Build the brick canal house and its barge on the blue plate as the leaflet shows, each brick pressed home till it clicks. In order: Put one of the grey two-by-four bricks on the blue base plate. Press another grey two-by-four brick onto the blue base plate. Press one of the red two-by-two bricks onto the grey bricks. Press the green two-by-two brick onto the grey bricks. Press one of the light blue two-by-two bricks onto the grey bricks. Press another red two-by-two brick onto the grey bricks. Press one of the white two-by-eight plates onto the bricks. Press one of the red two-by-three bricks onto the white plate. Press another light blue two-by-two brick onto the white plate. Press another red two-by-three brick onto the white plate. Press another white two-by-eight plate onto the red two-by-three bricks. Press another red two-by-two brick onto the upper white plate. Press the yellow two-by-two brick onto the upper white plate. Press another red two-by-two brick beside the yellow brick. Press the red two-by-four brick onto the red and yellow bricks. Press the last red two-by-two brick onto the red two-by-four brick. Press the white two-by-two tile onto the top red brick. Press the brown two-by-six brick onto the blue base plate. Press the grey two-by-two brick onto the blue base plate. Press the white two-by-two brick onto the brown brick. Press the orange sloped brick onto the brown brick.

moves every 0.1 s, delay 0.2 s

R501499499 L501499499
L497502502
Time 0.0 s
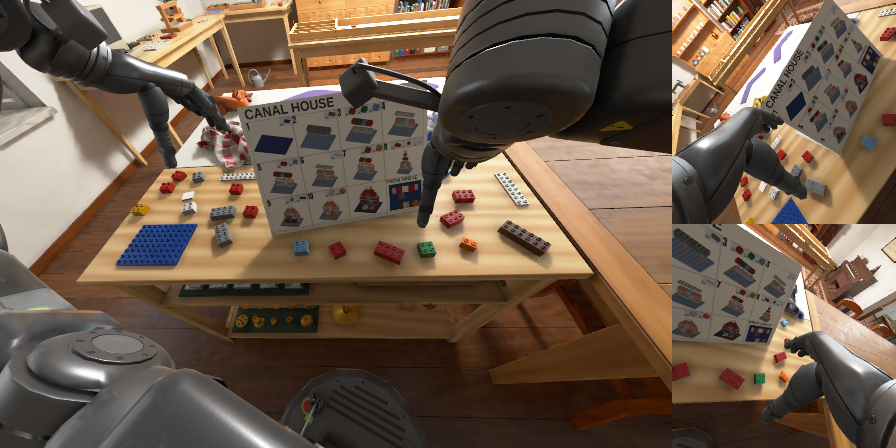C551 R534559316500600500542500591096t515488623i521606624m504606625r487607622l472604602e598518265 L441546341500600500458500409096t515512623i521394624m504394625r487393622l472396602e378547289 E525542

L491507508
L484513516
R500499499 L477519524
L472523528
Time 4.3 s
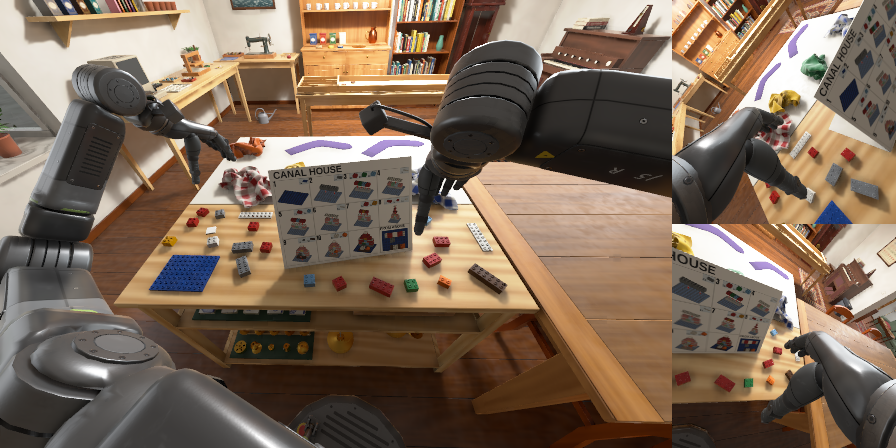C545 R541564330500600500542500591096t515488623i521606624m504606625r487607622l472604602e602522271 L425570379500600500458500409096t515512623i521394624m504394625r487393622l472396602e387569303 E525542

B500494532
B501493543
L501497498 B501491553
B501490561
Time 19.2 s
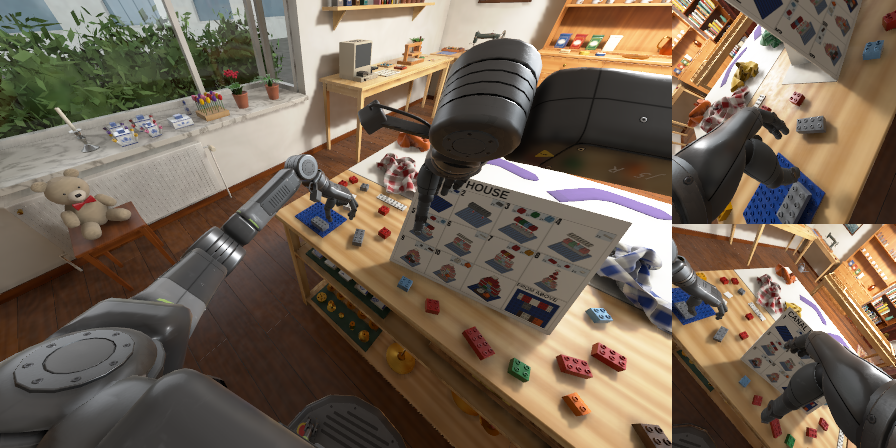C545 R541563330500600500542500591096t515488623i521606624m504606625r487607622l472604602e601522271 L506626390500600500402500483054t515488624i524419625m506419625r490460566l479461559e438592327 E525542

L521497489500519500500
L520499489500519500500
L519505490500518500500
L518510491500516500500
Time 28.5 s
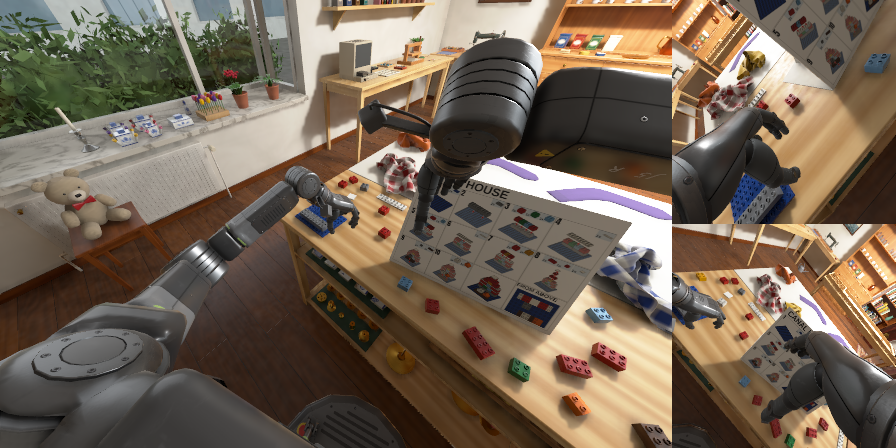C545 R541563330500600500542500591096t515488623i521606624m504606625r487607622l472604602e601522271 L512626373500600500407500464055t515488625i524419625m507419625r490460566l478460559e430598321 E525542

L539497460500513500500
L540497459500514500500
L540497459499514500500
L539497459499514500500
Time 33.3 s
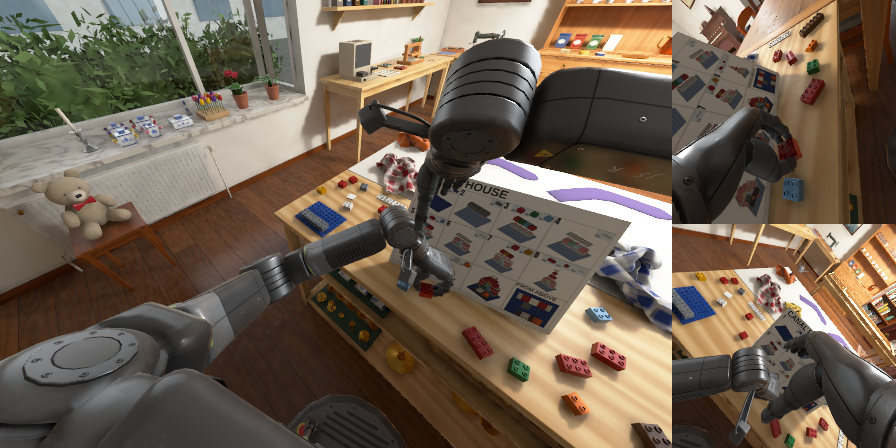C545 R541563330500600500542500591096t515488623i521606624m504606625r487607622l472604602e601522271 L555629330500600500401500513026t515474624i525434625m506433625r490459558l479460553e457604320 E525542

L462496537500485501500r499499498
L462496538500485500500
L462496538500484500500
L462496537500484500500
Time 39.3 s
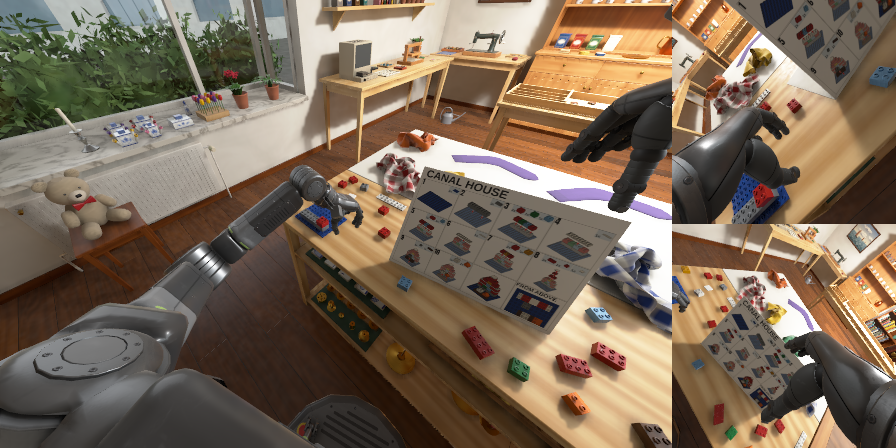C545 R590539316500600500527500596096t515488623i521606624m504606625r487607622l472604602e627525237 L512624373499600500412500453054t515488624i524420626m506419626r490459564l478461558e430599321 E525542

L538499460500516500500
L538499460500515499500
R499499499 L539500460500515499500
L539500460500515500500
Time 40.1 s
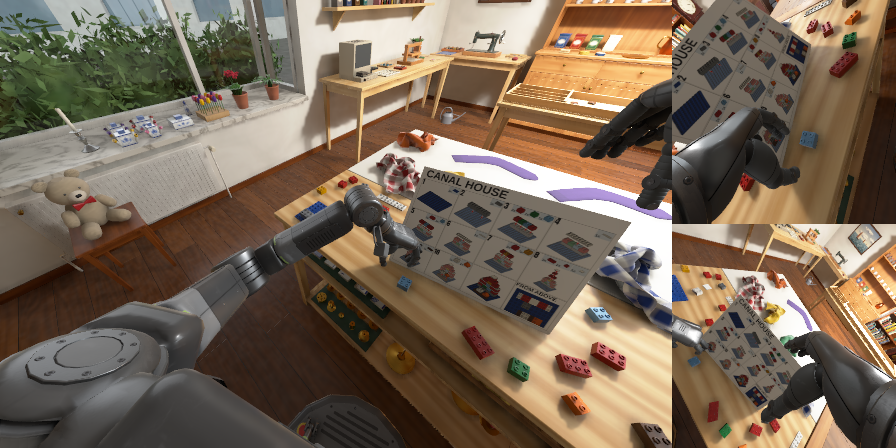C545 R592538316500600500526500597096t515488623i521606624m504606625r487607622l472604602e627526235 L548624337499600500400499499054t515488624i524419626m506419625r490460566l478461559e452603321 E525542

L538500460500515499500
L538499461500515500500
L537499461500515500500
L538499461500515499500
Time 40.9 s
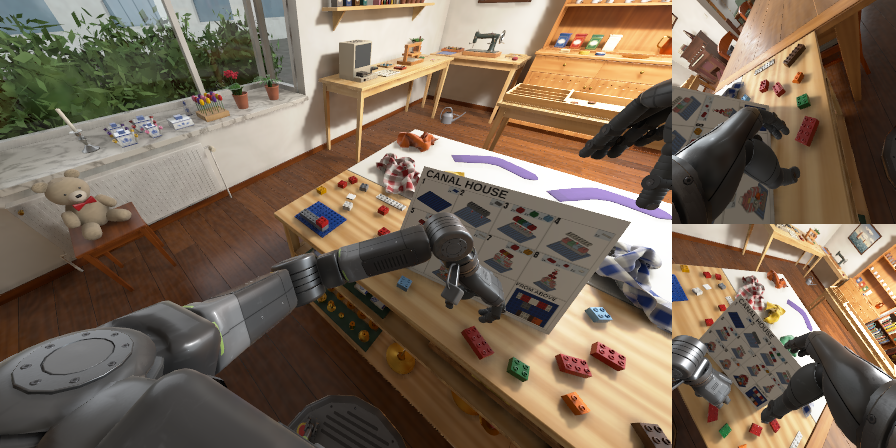C545 R592538316500600500526500597096t515488623i521606624m504606625r487607622l472604602e627526236 L581624303499600500410499543054t515488624i524419626m506419625r490460566l478461559e485599316 E525542

L536504462499514499500e538468495
L533508465499513499500e537470490
L528512470500511499500e533475487
L517514482500507499500e521485491
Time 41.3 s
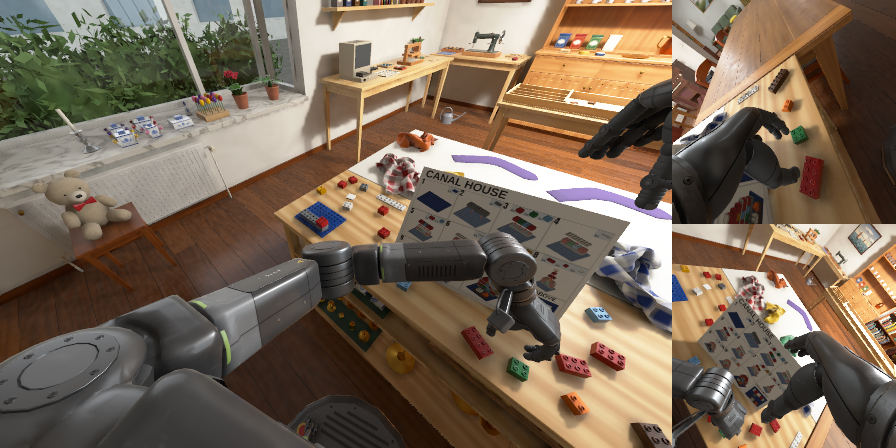C545 R592538316500600500526500597096t515488623i521606624m504606625r487607622l472604602e627526236 L594627289499600500419499559054t515488624i524419626m506419625r490460566l478461559e500586314 E525542

L506513493e509492496
L500510499e502496500
L498504500e501496501
hold
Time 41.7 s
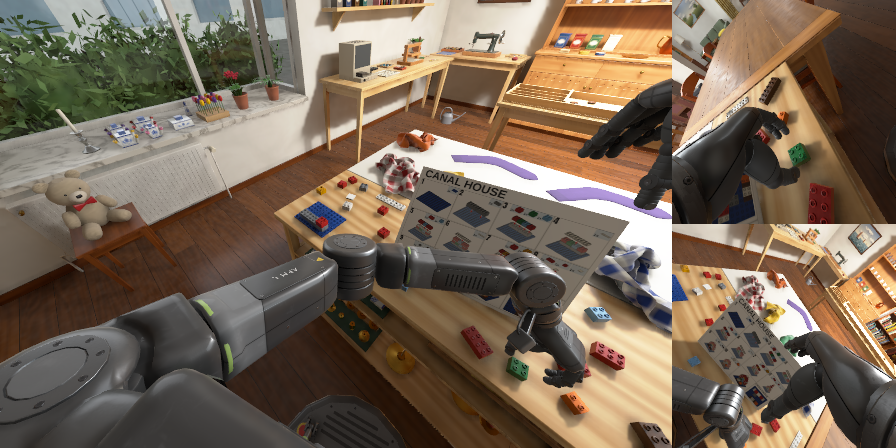C545 R591538316500600500526500597096t515488623i521606624m504606625r487607622l472604602e627525236 L599632284500600500423500564054t515488624i524419626m506419625r490460566l478461559e506581312 E525542

hold
hold
hold
L499499500
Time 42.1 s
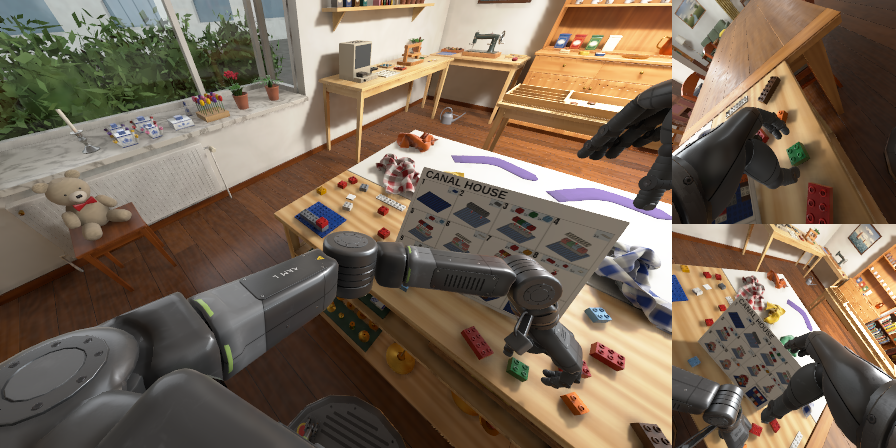C545 R592538316500600500526500597096t515488623i521606624m504606625r487607622l472604602e627526236 L599633285500600500423500564054t515488624i524419626m506419625r490460566l478461559e506581312 E525542

hold
R497498499
R497497499
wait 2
R498499500
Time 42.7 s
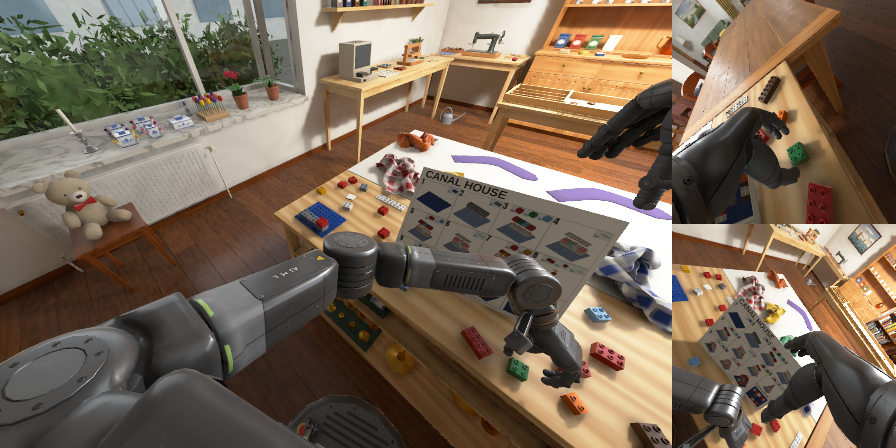C545 R591538316500600500526500597096t515488623i521606624m504606625r487607622l472604602e627525236 L599633285500600500423500564054t515488624i524419626m506419625r490460566l478461559e506581312 E525542

hold
L499502499t500495500i500505500m500505500
L499509499
L499514500500499500500t500495501i500505500m500505500
L499515500t500496500i500506500m500505500
L499513500t500496500i500506500m500505500
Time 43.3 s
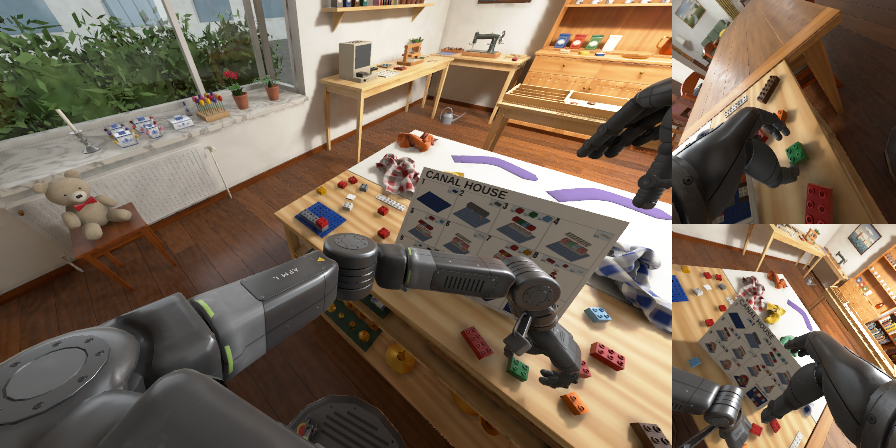C545 R591538316500600500526500597096t515488623i521606624m504606625r487607622l472604602e627525236 L599636284500600500423500564046t515484624i524424626m506423625r490460566l478461559e506583311 E525542

L499509500t500496500i500506500m500505500
L499503499t500496500i500506500m500505500
L499501499t500496500i500506500m500505500
Lt500495500i500506500m500505500
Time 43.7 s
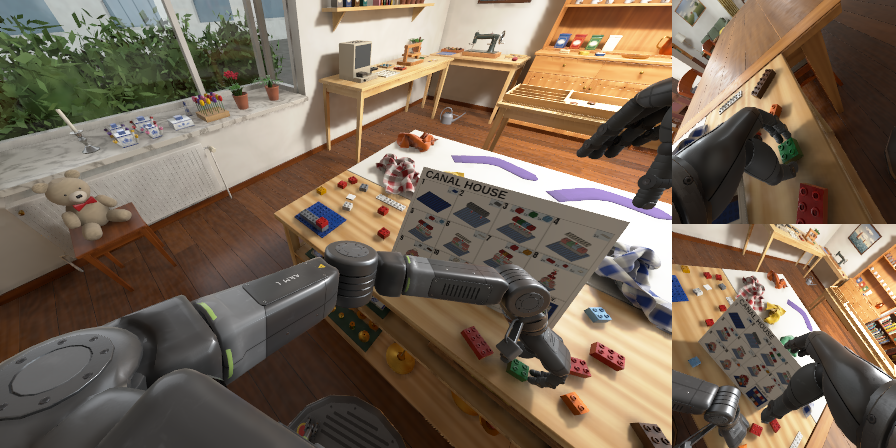C545 R591538316500600500526500597096t515488623i521606624m504606625r487607622l472604602e627525236 L599641285499600500422500563035t515479624i524431626m506429625r490460566l478461559e506585310 E525542

Lt501500500i499502500m500505500
Lm500503500
Lt501487497i499508498m500505498r500500499
Lt502472492i498514495m499510495r500500497l501500498
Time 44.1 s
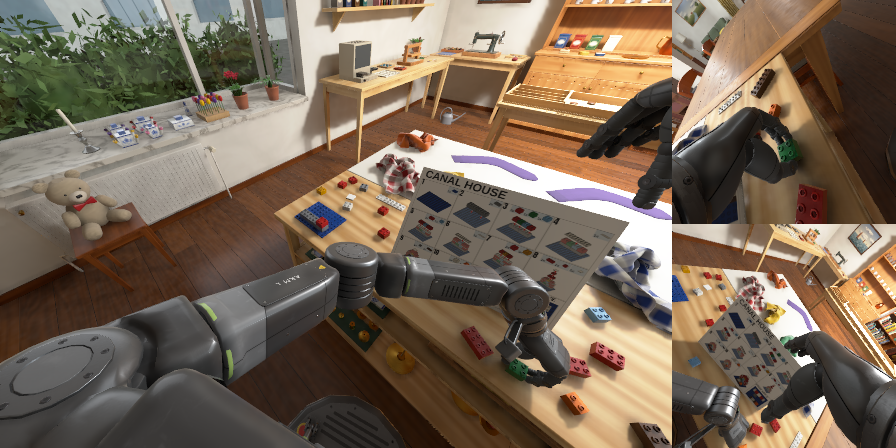C545 R591538316500600500526500597096t515488623i521606624m504606625r487607622l472604602e627525236 L600641285500600500422500563030t515479625i524434626m506434626r490460566l478461559e506585310 E525542

Lt503461485i497520493m499516492
Lr500500497l501500497
Lr500500497
Li498520493l501500498
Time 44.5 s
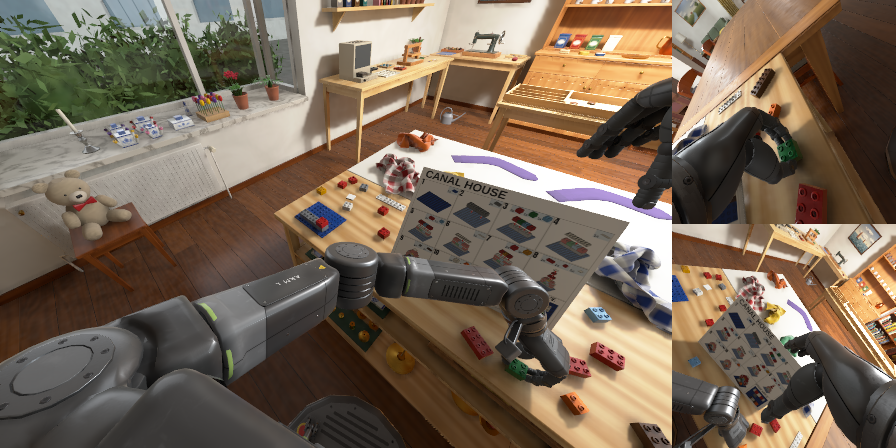C545 R591538316500600500526500597096t515488623i521606624m504606625r487607622l472604602e627525236 L600642285500600500422500563026t514476624i523436626m506435625r490460563l479461557e506585310 E525542

L498499500r500500497l500500498
L497499500
Lm499517493r500499497l500500498
hold
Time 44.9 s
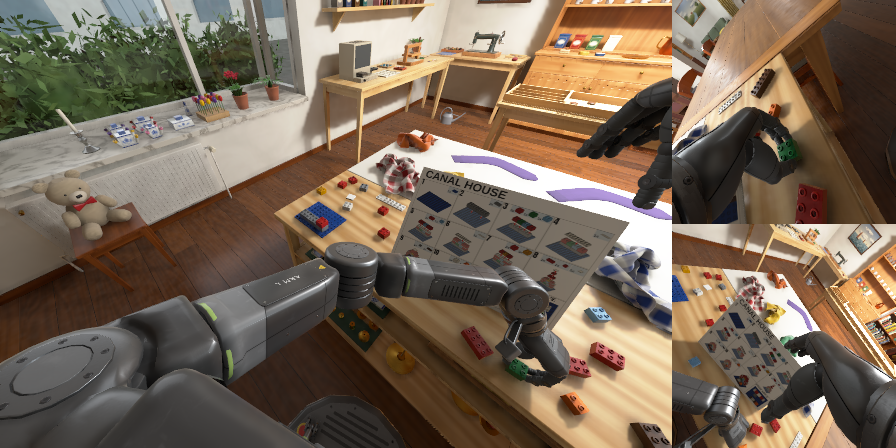C545 R591538316500600500526500597096t515488623i521606624m504606625r487607622l472604602e627525236 L599641285500600500422500563025t514476624i525436626m506435625r490460560l479460554e506585310 E525542

Lr500499498l500499498
L499498500
L499490500
L498479500500499499500m500517492r500499499l500499499
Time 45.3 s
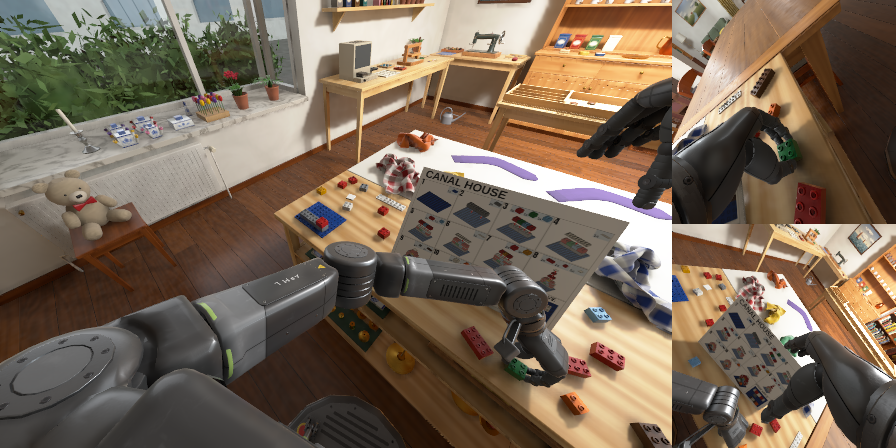C545 R591538316500600500526500597096t515488623i521606624m504606625r487607622l472604602e627525236 L599641285499600500422500563025t514476624i525436626m506435625r490459557l478460552e506585310 E525542

L491473507500497499500
L482472517500494500500e482486524
L472478527500490501500e471485531
L465485534500487500500e462487533
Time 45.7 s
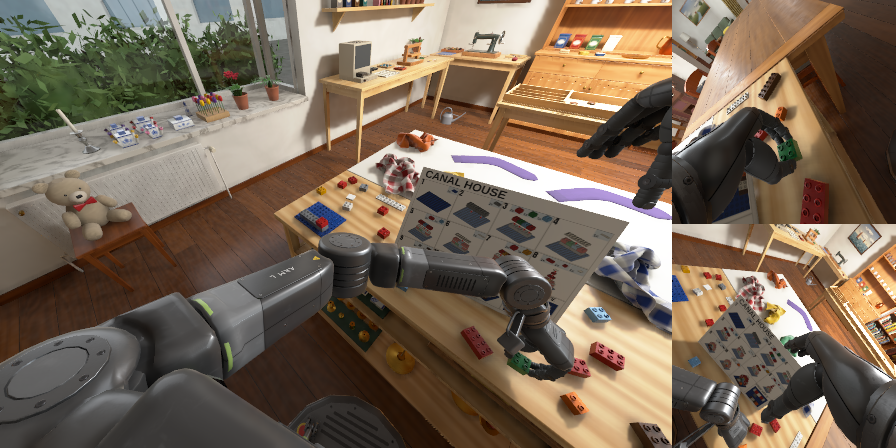C545 R591538316500600500526500597096t515488623i521606624m504606625r487607622l472604602e627525236 L595631290500600500419500558025t514476624i525436626m507435625r490458556l478459551e501581317 E525542

L461491538500486500500t506463485r499499499e456492530
L461493538500486500500e456495524
L460496538500486500500e455497520
L461496538500486500500e455496516
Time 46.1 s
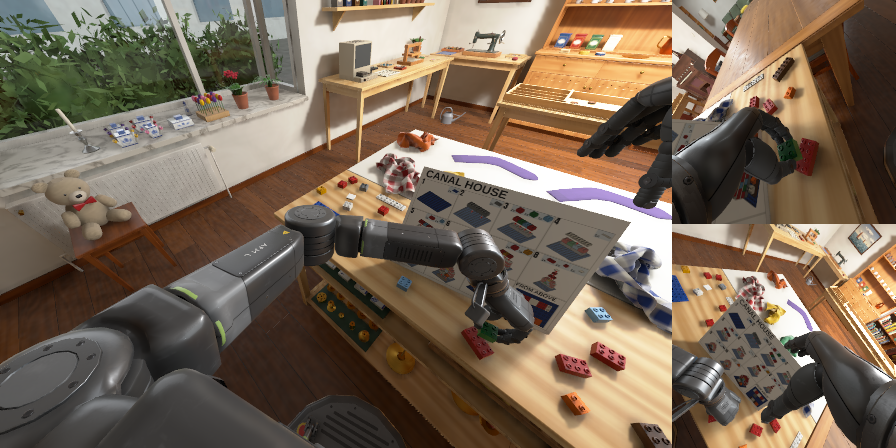C545 R591538316500600500526500597096t515488623i521606624m504606625r487607622l472604602e627525236 L581627303500600500409500542025t514476624i525436626m507435625r490457556l478459551e483577329 E525542

L460496539500486501500
L460495539500486501500
L460496538500486500500
L460496539500486500500
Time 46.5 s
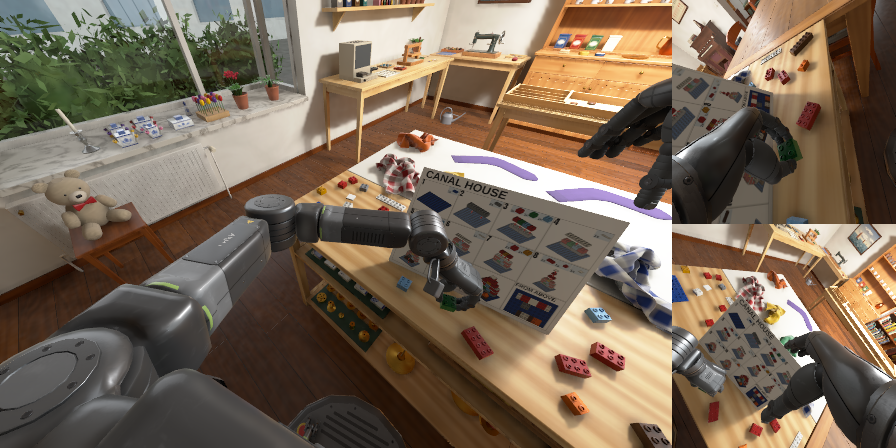C545 R591538316500600500526500597096t515488623i521606624m504606625r487607622l472604602e627525236 L565626320500600500403500523025t514476624i525436626m507435625r490457556l478459551e464576335 E525542

L461496538500486500500
L461496538500486500500e462492501
L460496539500486500500
L461495538500486500500
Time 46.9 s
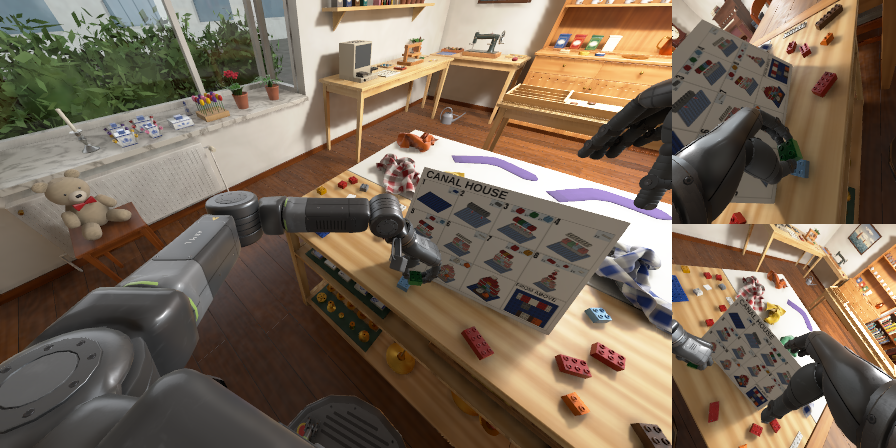C545 R591538316500600500526500597096t515488623i521606624m504606625r487607622l472604602e627525236 L546624339500600500400500499025t514476624i525436626m507435625r490457556l478459551e446574336 E525542

L461495539500486501500t507464485i496520492
L461496539500486501500
L460496539500486500500
L460496538500486500500e473492493
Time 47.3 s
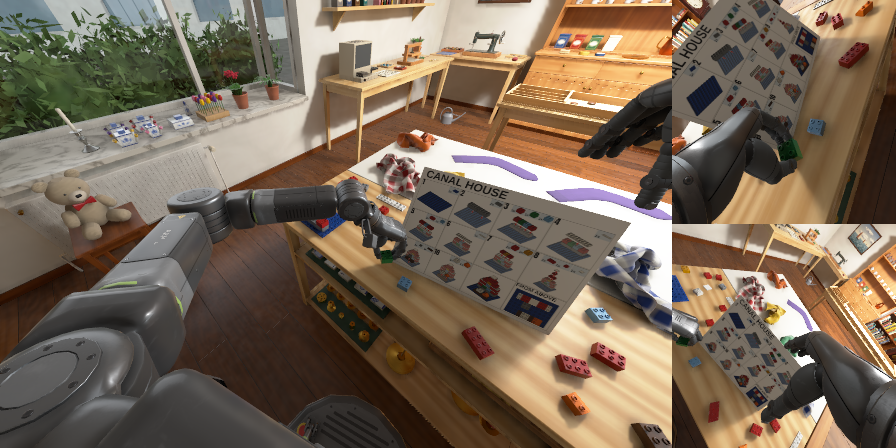C545 R591538316500600500526500597096t515488623i521606624m504606625r487607622l472604602e627525236 L532623354500600500402500481025t516476624i524435626m507435625r490457556l478459551e432571334 E525542

L461495538500486500500e477491494
L462495538500486500500t503464486
L461496539501486500500
L461496538501486501500
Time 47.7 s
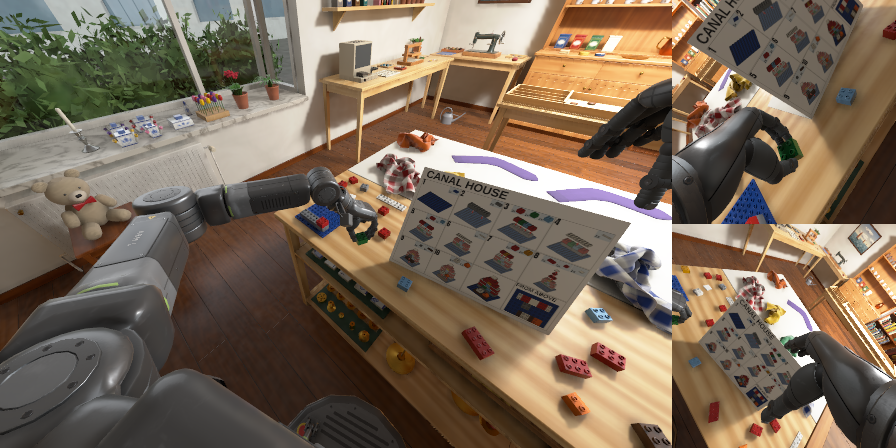C545 R591538316500600500526500597096t515488623i521606624m504606625r487607622l472604602e628525236 L515622370500600500408500461025t517475624i524435626m507435625r490457556l478459551e421568331 E525542

L461496538500485501500
L462495538500486500500
L461497538500486500500e492494497
L461499538501486500500
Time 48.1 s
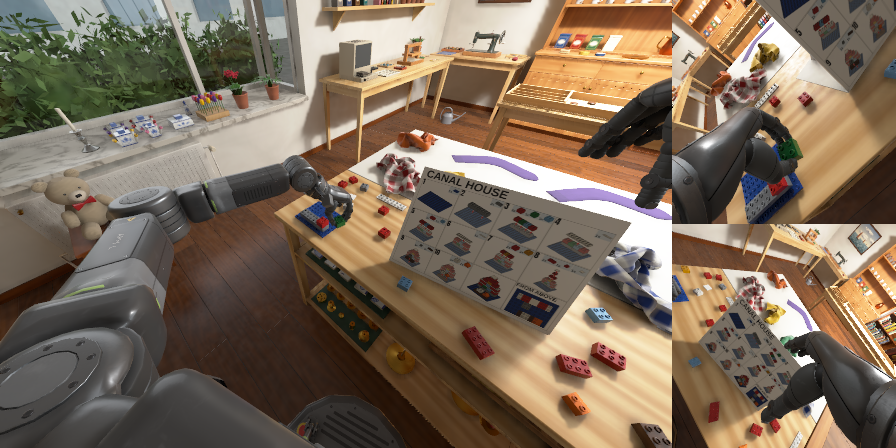C545 R591538316500600500526500597096t515488623i521606624m504606625r487607622l472604602e628525236 L497620389500600500419500441025t516475624i524435626m507435625r490457556l478459551e415567329 E525542

L465504535501487500500
L470512529500489500500
L482515518500493500500
L493514506
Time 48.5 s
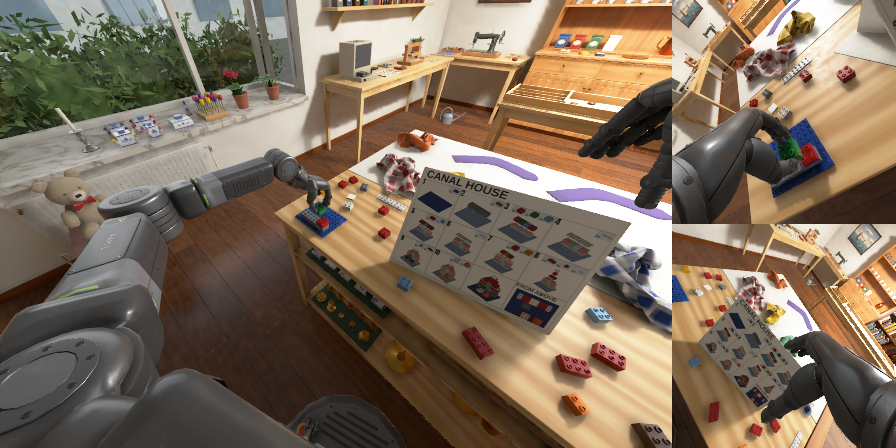C545 R591538316500600500526500597096t515488623i521606624m504606625r487607622l472604602e628525236 L483624403500600499431500427025t516475624i524435626m507435625r490457556l478459551e414567328 E525542

L499510500501499501500
L500505499
hold
hold
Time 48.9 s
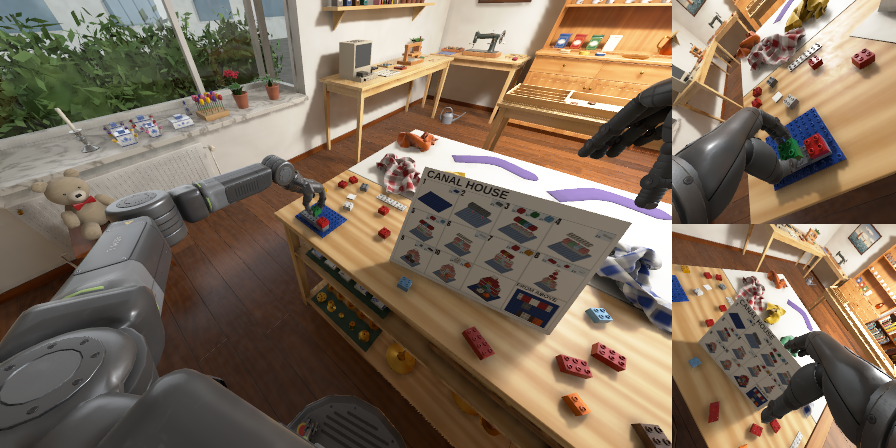C545 R591538316500600500526500597096t515488623i521606624m504606625r487607622l472604602e628525236 L482628404500600500432500426025t516475624i524435626m507435625r489457556l478459551e415568328 E525542

L501499499t502464486
hold
hold
R500499498
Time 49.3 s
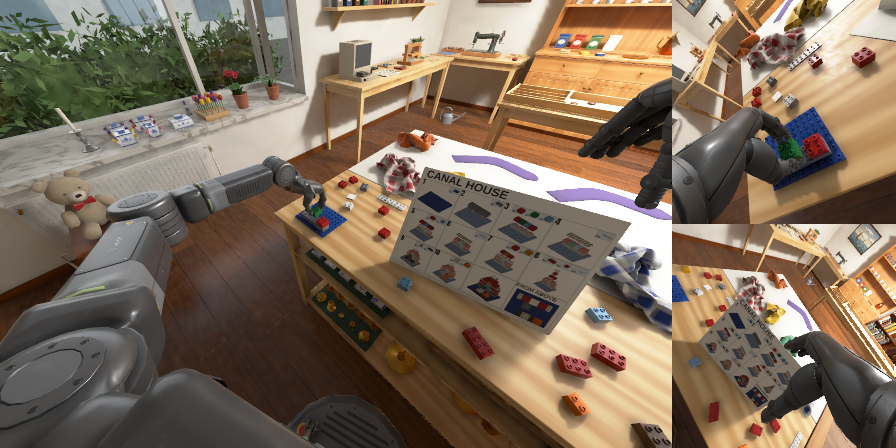C545 R591538316500600500526500597096t515488623i521606624m504606625r487607622l472604602e628525236 L482628404500600500432500426025t514475624i524436626m507435625r490457556l478459551e415569328 E525542

hold
L501498498
hold
hold
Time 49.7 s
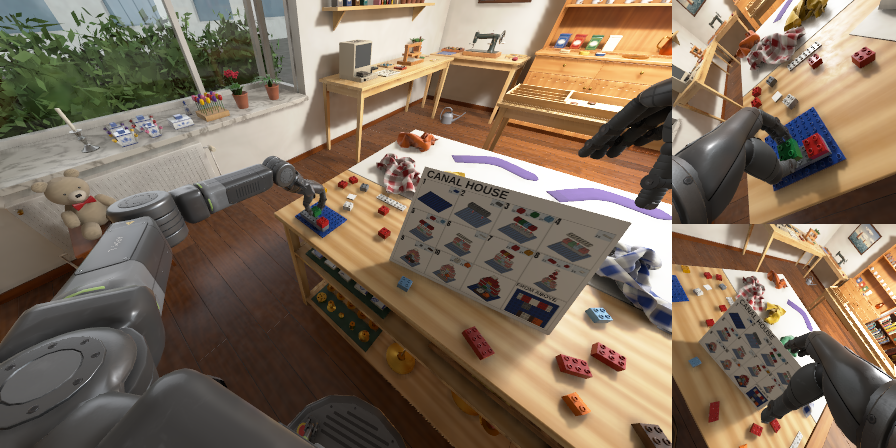C545 R591538315500600500526500597096t515488623i521606624m504606625r487607622l472604602e628525235 L482628404500600500432500426025t514476624i524436626m507435625r489457556l478459551e415569328 E525542

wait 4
L501502498
L501506497500500499500
L501509496
L501509497
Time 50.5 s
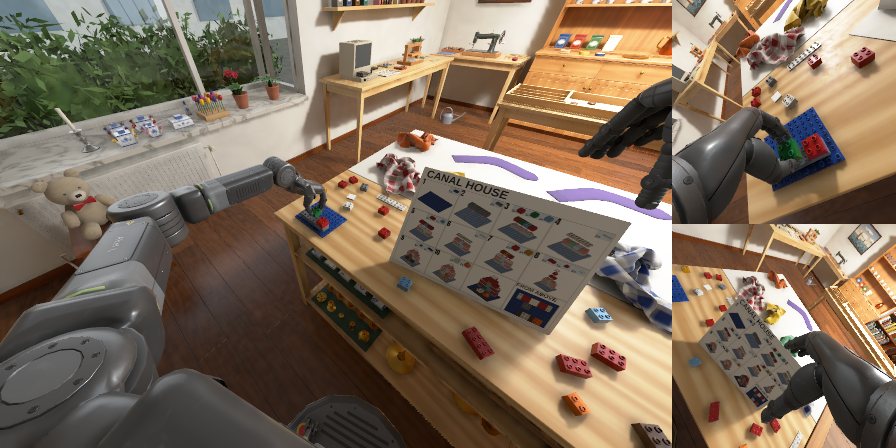C545 R591538315500600500526500597096t515488623i521606624m504606625r487607622l472604602e628525236 L483629403500600500432500426025t514476624i524436626m507435625r489457556l478459551e415569328 E525542

L501507498
L501506498
L501504499
L501504499t505464486
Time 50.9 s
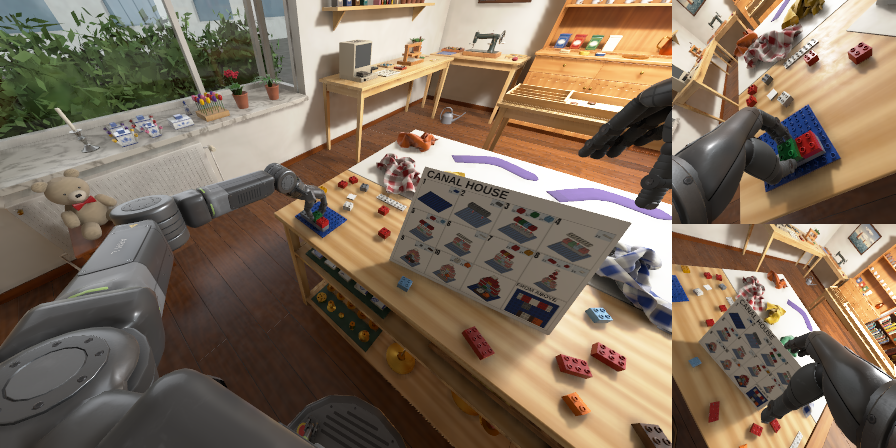C545 R591538315500600500526500597096t515488623i521606624m504606625r487607622l472604602e628525235 L483633403500600500432500426025t514476624i524436626m507435625r489457556l478459551e415571328 E525542

L500506499
L500509499
L500512499
L500513499
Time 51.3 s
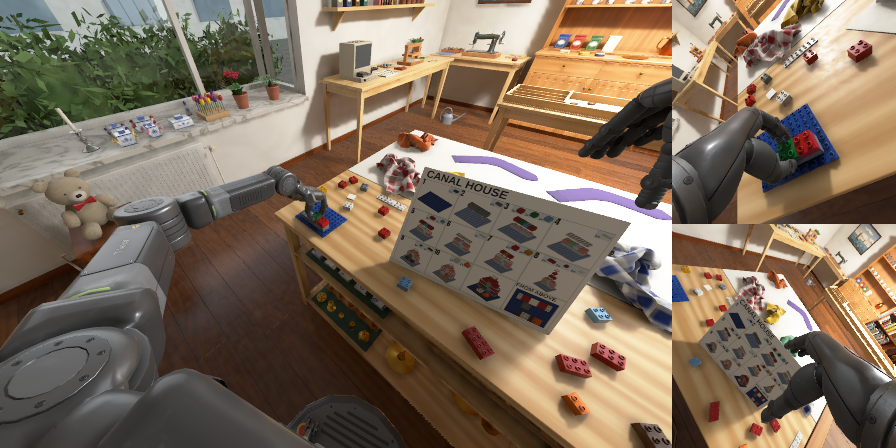C545 R591538316500600500526500597096t515488623i521606624m504606625r487607622l472604602e628525236 L483635404501600501432501426025t514476624i524436626m507435625r489457556l478459551e416572329 E525542

L500511498
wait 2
L500506499t502480495i499510497m499508497
L500501499t501500500i500500501m500501500
L500500499t500501500i500499500m500499500
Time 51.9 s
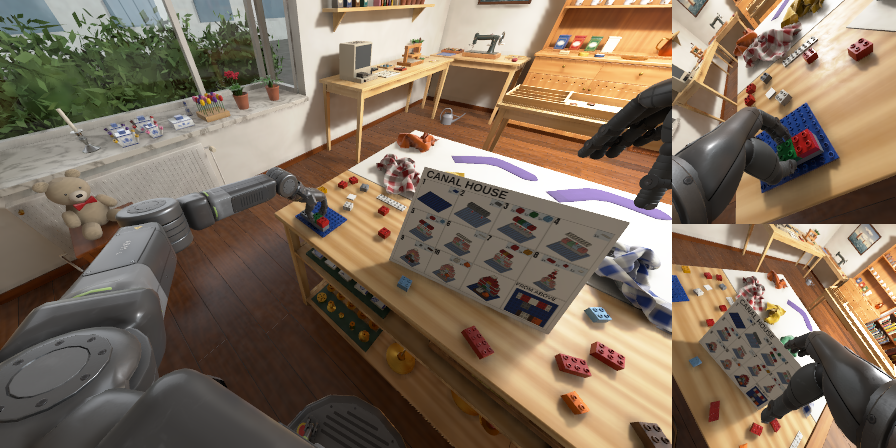C545 R591538316500600500526500597096t515488623i521606624m504606625r487607622l472604602e628525236 L483635404501600500433501426026t514476624i524436625m507435625r489457556l478459551e417572329 E525542

L500498499t500501500i500498500m500498500
L500489498t500501500m500498500e498492501
L501477497t500501500i500497500m500497500
L505466489t501504500i500492500m500493500r500501504l500501502
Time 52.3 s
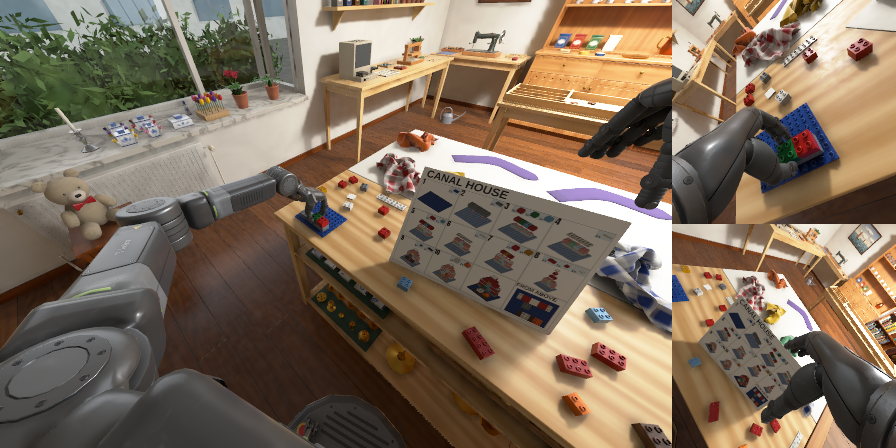C545 R591538316500600500526500597096t515488623i521606624m504606625r487607622l472604602e628525235 L483634403500600500432500426031t514479624i524434626m507433625r489457556l478459551e416571328 E525542

L511462479500499500500t501502500m500494500l501502505
L516462470500498500500r500502507l500501504
L519466464500497500500t500499500
L521470461500497500500r500499503l500500502
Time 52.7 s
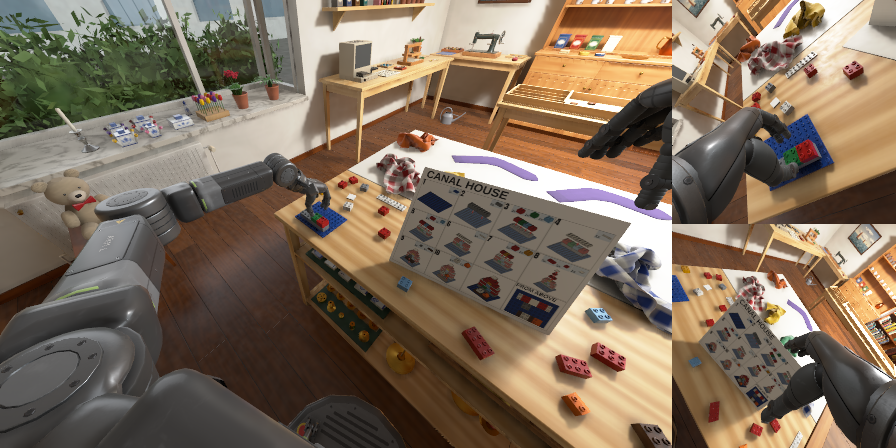C545 R591538316500600500526500597096t515488623i521606624m504606625r487607622l472604602e628525236 L487620396501600500434501425040t515482624i524426626m507427625r490459560l478460555e411565327 E525542

L522471460500497501500t500499500r500500502
L522472459499497500500r500500502l501500502
L523472459499497500500r500501502l501500502
L522473459499497500500e508489506
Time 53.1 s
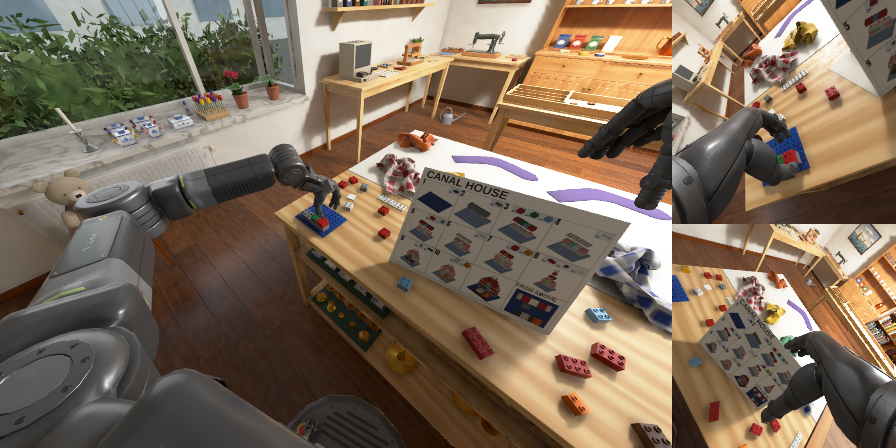C545 R591538316500600500526500597096t515488623i521606624m504606625r487607622l472604602e628525236 L496607379500600500437501422040t515481624i524426626m507427625r490459564l478460557e409562326 E525542

L522472459500497500500
L520474462500497500500l500501501
L519477465499498500500
L515481473499498500500
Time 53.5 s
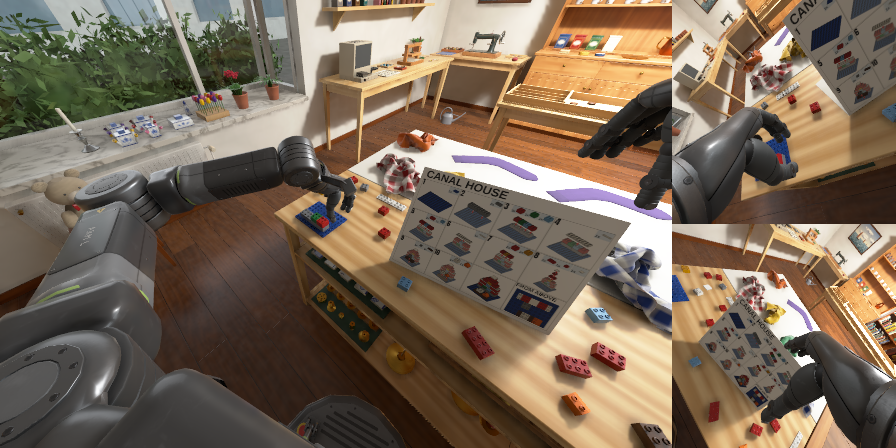C545 R591538316500600500526500597096t515488623i521606624m504606625r487607622l472604602e628525236 L505596362500600501441501419040t515481624i524426626m507427625r490460566l478461559e413558329 E525542

L510487481l501500500
L504493490
L501497496
L500499498500500500500
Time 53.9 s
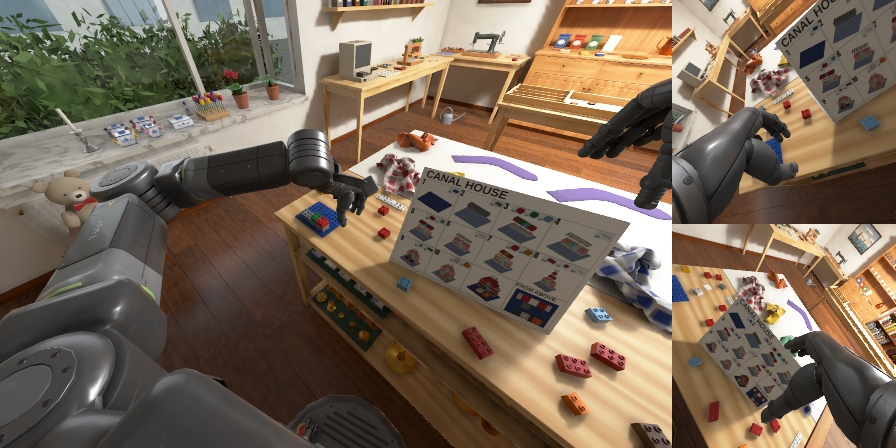C545 R591538316500600500526500597096t515488623i521606624m504606625r487607622l472604602e627525236 L510591354500600500443500418040t515481624i524426626m507427625r490460566l479461559e417556331 E525542

L500499499
hold
B501499495
B502499486
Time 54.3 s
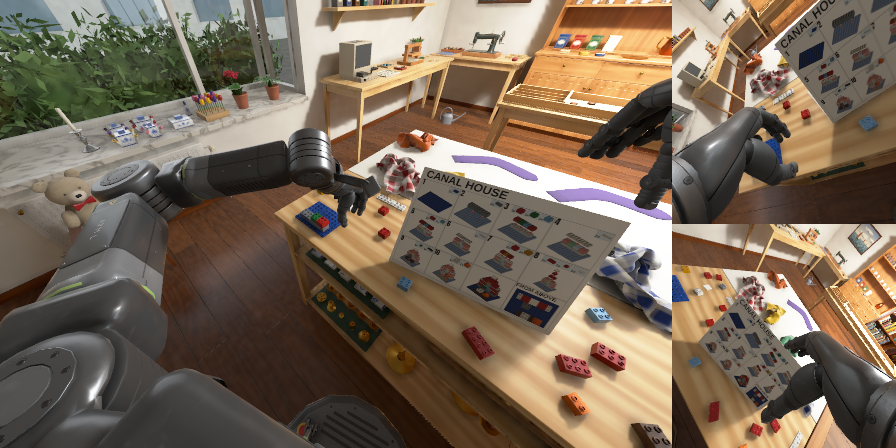C545 R591538316500600500526500597096t515488623i521606624m504606625r487607622l472604602e628525236 L510591354500600500443500418040t515481624i524426626m507427625r490460566l479461559e417556331 E525542

L500499499 B504498475
B505496466
B506495457
B508494449
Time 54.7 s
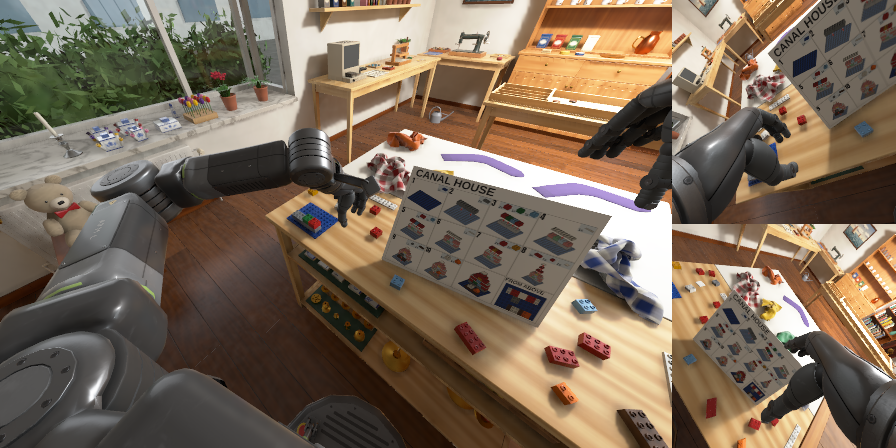C545 R592538316500600500526500597096t515488623i521606624m504606625r487607622l472604602e628525236 L510591354501600500443500418040t515481624i524426626m507427625r490460566l479461559e418556331 E525542

B509493441
B510492435
B510492429
B511492425
